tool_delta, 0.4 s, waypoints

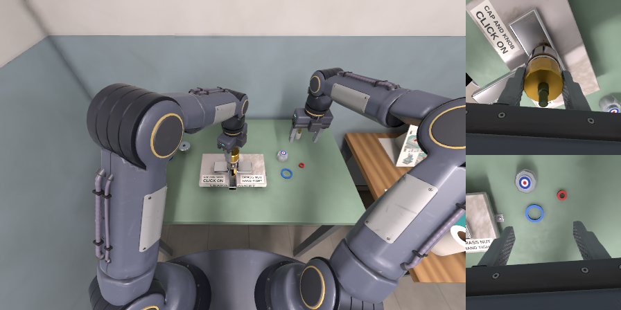R 254 511 473, 0 100 0, 100 0 0, 76. L -1 550 433, 0 100 0, 55 0 84, 45. Base. Head 0 52. Camera 693, 0 79 61, 100 0 0

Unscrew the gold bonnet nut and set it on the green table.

R500500500 L500500496500500403490 B500500500 E500500
